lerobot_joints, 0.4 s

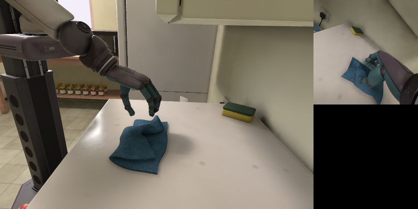R joints 63 67 53 108 36 -5 -107, 560 -71 916, 17 8 -98, 89 43 18, 42, tips 15 18 125, 21 75 126, 4 75 125, -12 76 122, -28 78 109. Torso joints 774. Camera 814 -469 1135, -42 82 -39, 88 47 3
{"j1.pos": 63.2, "j2.pos": 66.6, "j3.pos": 52.6, "j4.pos": 108.5, "j5.pos": 36.1, "j6.pos": -4.8, "j7.pos": -107.1, "grip.pos": 44, "thumb_x.pos": 15.2, "thumb_y.pos": 18.4, "thumb_z.pos": 124.5, "index_x.pos": 20.7, "index_y.pos": 75.2, "index_z.pos": 125.7, "middle_x.pos": 3.7, "middle_y.pos": 75.4, "middle_z.pos": 125.2, "ring_x.pos": -12.4, "ring_y.pos": 75.9, "ring_z.pos": 121.7, "little_x.pos": -27.6, "little_y.pos": 78.0, "little_z.pos": 108.9, "t1.pos": 774.2}

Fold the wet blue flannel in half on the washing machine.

{"j1.pos": 61.5, "j2.pos": 64.2, "j3.pos": 50.6, "j4.pos": 107.3, "j5.pos": 37.6, "j6.pos": -2.6, "j7.pos": -106.2, "grip.pos": 44, "thumb_x.pos": 14.9, "thumb_y.pos": 18.1, "thumb_z.pos": 124.5, "index_x.pos": 20.7, "index_y.pos": 75.8, "index_z.pos": 125.8, "middle_x.pos": 3.7, "middle_y.pos": 75.5, "middle_z.pos": 125.2, "ring_x.pos": -12.3, "ring_y.pos": 75.4, "ring_z.pos": 121.7, "little_x.pos": -27.5, "little_y.pos": 78.0, "little_z.pos": 108.9, "t1.pos": 774.1}
